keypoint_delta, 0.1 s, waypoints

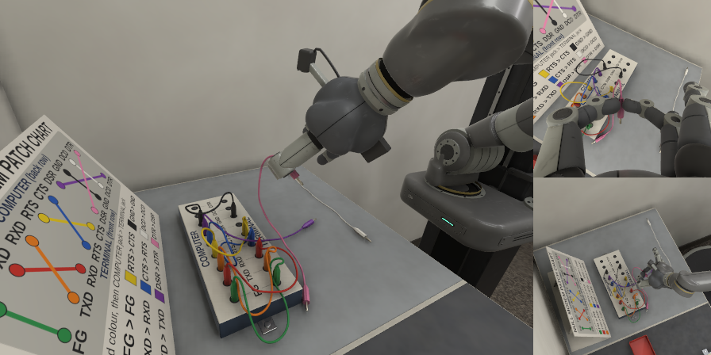R 37 183 403, -52 72 46, 62 -6 79, 2, tips 0 -15 158, 30 107 171, 0 11 161, -30 97 175. Base. Camera 1213, 1 46 89, 100 -1 0

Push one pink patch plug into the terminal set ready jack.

R451605537461429530455431522t500511493i500495503m500481488r500499501 B500500500
